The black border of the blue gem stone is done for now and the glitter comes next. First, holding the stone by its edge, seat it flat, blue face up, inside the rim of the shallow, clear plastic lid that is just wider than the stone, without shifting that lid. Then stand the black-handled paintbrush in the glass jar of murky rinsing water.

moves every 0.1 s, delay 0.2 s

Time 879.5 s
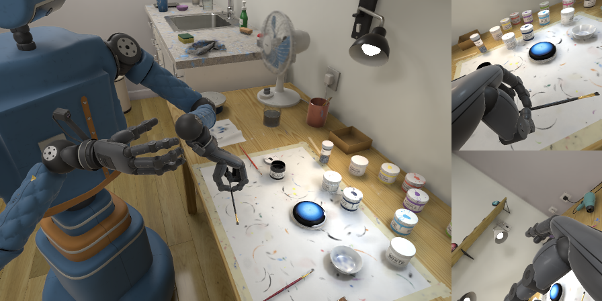C536 R466579372584486552553497415096t517487622i529606624m506607625r482607621e367633328 L504642403503595469403495475000t517464607i524449609m506456569r487459561e478620487

L520479542509509501500e507471536
L520479543509508500500
L520480543509507500500
L520481543509507500500
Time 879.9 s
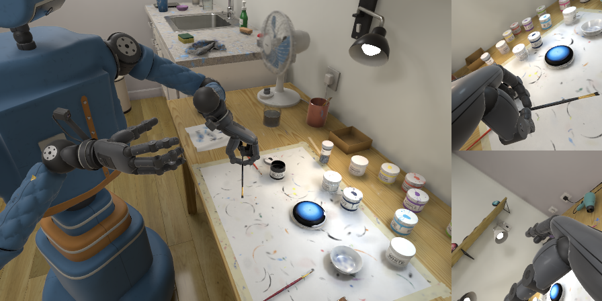C536 R466579372584486552553497415096t517487622i529606624m506607625r482607621e366633328 L512634419499598482401496488000t517464607i524449609m506456569r487459561e481610500

L520482544509506500500
L520482544508506500500
L520483543508506500500t501497499i500504498m500500499
L520484543509506499500t501496499r500500499
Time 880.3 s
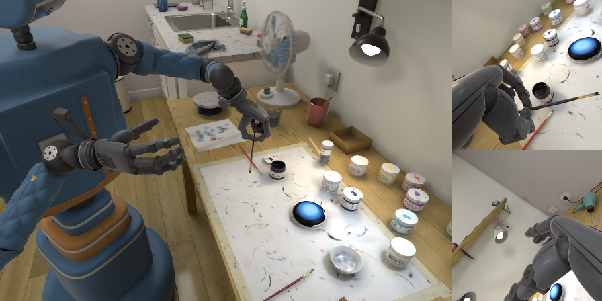C536 R466579372584486553553497415096t517487622i529606623m506607625r482607621e367633327 L522625442497600497400497500000t517464607i524449609m506456569r487459561e479594519

L519484544509506499500m500500498
L519484544509506499500t501496498m500500498r500499498
L519484544509506499500i500505497m500500498r500499498
L519485544510506499500
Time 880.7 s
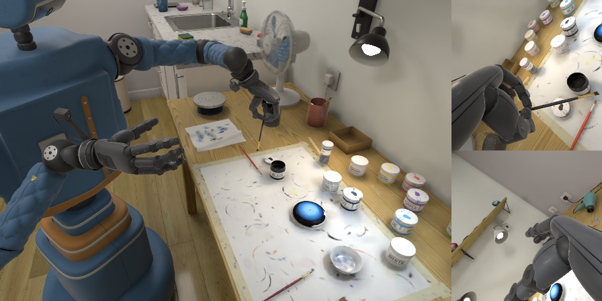C536 R466579372584486553553497415096t517487622i529606624m506607625r482607621e367633327 L530619459498600509400497508000t518463608i524449609m506456568r487459560e475583528

L519485544510506499500m500499499
L519485544510506498500
L519486544511506498500
L519486544511506498500
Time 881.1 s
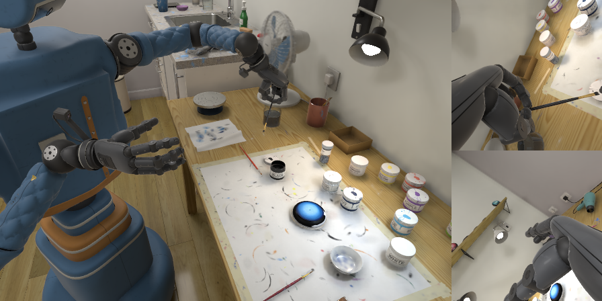C536 R466579372584486552553497415096t517487622i529606623m506607625r482607621e367633327 L540613479501597524402496517000t518464608i524449609m506456566r487458559e468570536

L519487544512507497500
L518488544514508497500e494490503
L515490540515508496500e496494502
L514491535515509495500
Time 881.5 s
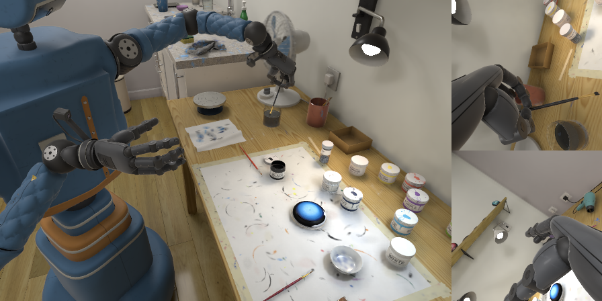C536 R466579372584486552553497415096t517487622i529606623m506607625r482607621e367633327 L549607500507591540404496527000t518464608i524449609m506455566r487458559e463560539

L510494527515509495500
L506498520515509496500
L503500511512507496500i500504498
L500500504508505497500t501497499i500503498m500501501
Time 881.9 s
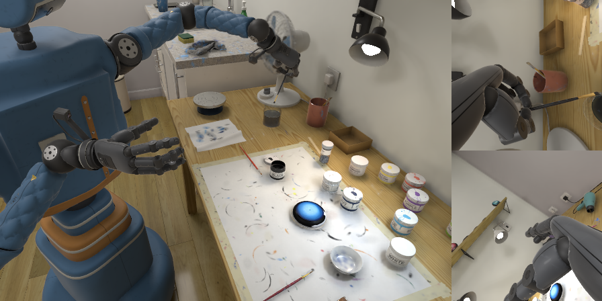C536 R466579372584486552553497415096t517487622i529606624m506607625r482607621e366633327 L557604517520578560408493539000t518464608i524449609m506455566r487458559e460555540

L498500500504503498500m500501502r500501501
Lt500497499r500501502
Lm500500502
hold
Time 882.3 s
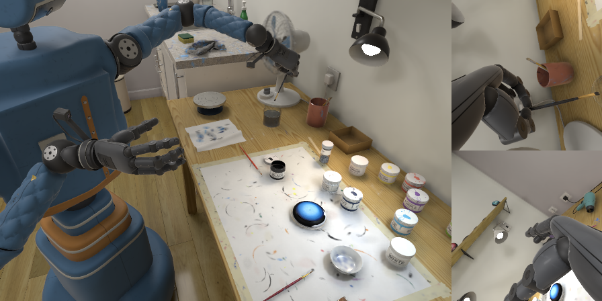C536 R466579372584486552553497415096t517487622i529606623m506607625r482607621e366633327 L558604519527570566411492545000t518464608i524449609m506456567r487458559e459554541

hold
hold
L498497500
hold
hold
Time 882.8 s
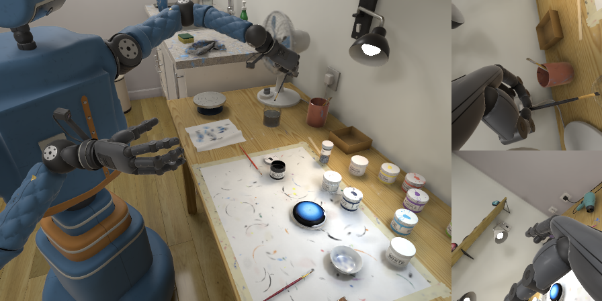C536 R466579372584486552553497415096t517487622i529606623m506607625r482607621e366633327 L558604519527570566411492545000t517464608i524449609m506456568r487459560e459554541

hold
L498501500
L498505501
L497513501
L496520501
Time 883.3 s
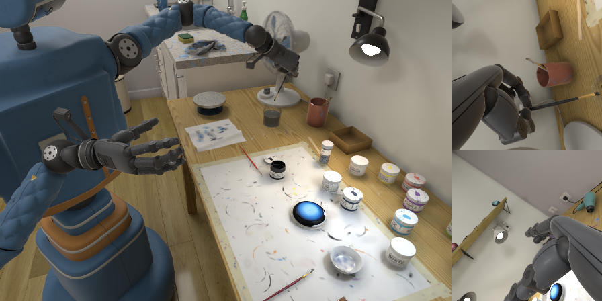C536 R466579372584486552553497415096t517487622i529606624m506607625r482607621e366633327 L558605520527570566411492545000t517464608i524449609m506456568r487459560e459554541

L495526499
L494529498
L494530498
L494528498
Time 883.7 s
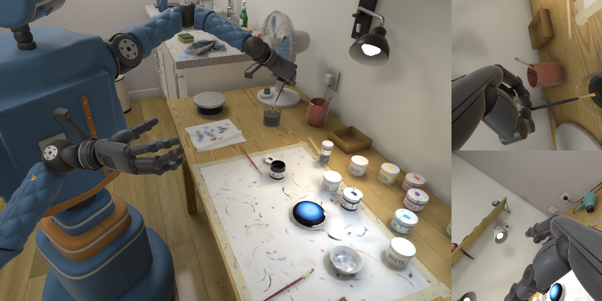C536 R466579372584486552553497415096t517487622i529606623m506607625r482607621e366633327 L556617520527570566411492545000t517464608i524449609m506456568r487459560e460556540

L495521498
L496514498
L497509499
L497504500
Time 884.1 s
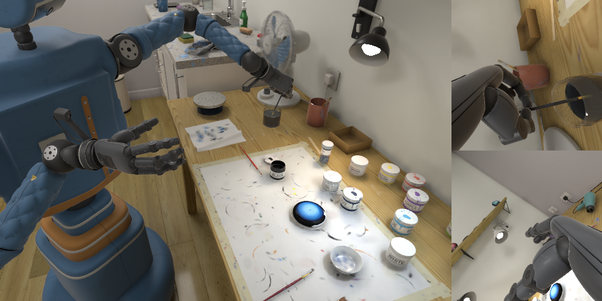C536 R466579372584486552553497415096t517487622i529606623m506607625r482607621e366633327 L555627519527570566411492545000t517464608i524449609m506456568r487459560e462559540

L498500500
hold
hold
hold
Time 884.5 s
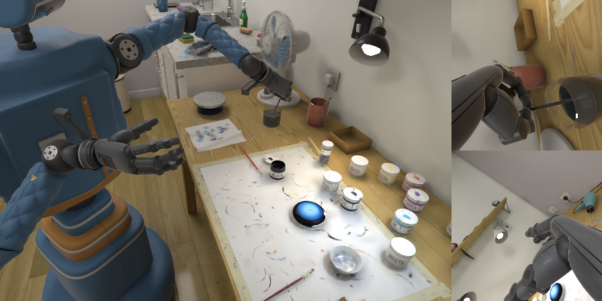C536 R466579372584486552553497415096t517487622i529606623m506607625r482607621e366633327 L554629519527570566411492545000t517464608i524449609m506456568r487459560e462560540

Lt500499499i500501499
Lt500501500i500501500
Li500499500
Lt500502500i500498500
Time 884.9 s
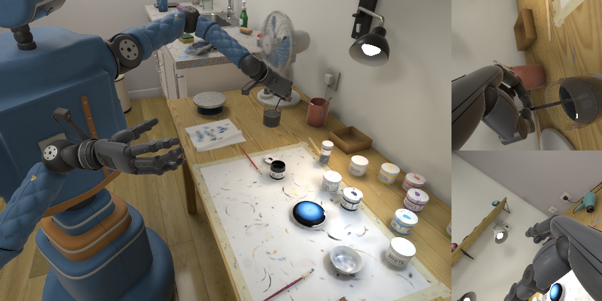C536 R466579372584486552553497415096t517487622i529606624m506607625r482607621e366633327 L554629519527570566411492545000t517464608i524449609m506456568r487459560e462560540

Lt500504500i501494500m500500501r500500501
Lt500509500i501488500m500500504r500501503
Lt500513501i502484500m500500505r500501505
Lt500516501i502482500
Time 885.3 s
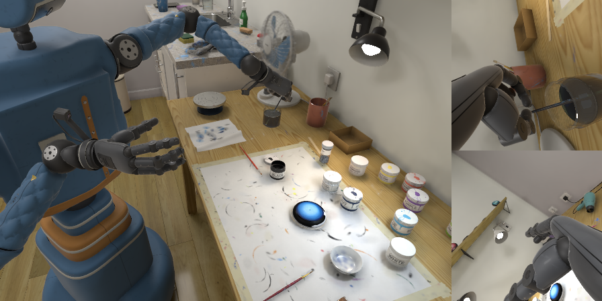C536 R466579372584486552553497415096t517487622i529606623m506607625r482607621e366633327 L554629519527570566411492545002t517468608i525443609m506456570r487459561e462560540

Lt500515505i501482502m500500503r500500503
Lt499517511i501482509
Lt500511509i501488509r500500501
Lt500506504
